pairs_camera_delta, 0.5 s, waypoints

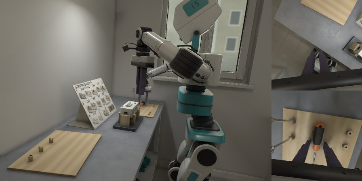R 60 120 1742, -10 97 21, 97 15 -21, 49. L 20 6 886, -7 98 19, -48 -20 86, 15. Base. Camera 486, 6 -98 -20

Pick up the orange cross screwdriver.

R: position x=-1 y=+2 z=+1 rotation rx=+0.0 ry=+0.0 rz=+0.1 grip=-40 | L: position x=+1 y=+0 z=-1 rotation rx=+0.0 ry=+0.2 rz=-0.6 grip=+40 | base forward=+0 left=+0 turn_left=+0.0
